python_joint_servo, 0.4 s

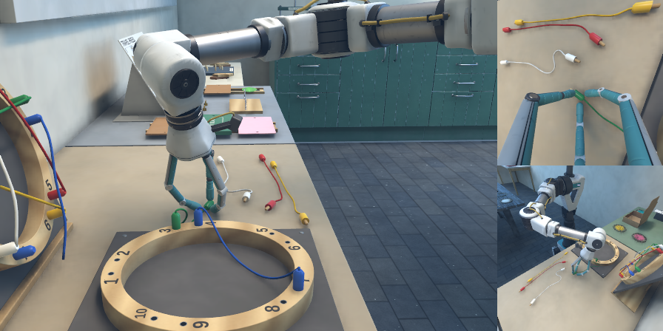R joints 89 53 -87 85 -112 104 137, 565 -399 775, -12 -41 -91, 26 87 -42, 22, tips 0 -18 200, 15 8 199, -15 8 199. Torso joints 243. Base. Camera 506 465 1145, -2 -95 -32, -100 3 0
arm.servo_j([1.561, 0.929, -1.527, 1.489, -1.952, 1.816, 2.394])
arm.gripper.move(0.022)
arm.move_thumb(0.000, -0.018, 0.200)
arm.move_index(0.015, 0.008, 0.199)
arm.move_middle(-0.015, 0.008, 0.199)
torso.move(0.243)
base.move(0.000, 0.000, 0.000)

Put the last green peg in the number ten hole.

arm.servo_j([1.559, 0.939, -1.527, 1.489, -1.954, 1.810, 2.385])
arm.gripper.move(0.024)
arm.move_index(0.016, 0.009, 0.200)
arm.move_middle(-0.016, 0.009, 0.199)
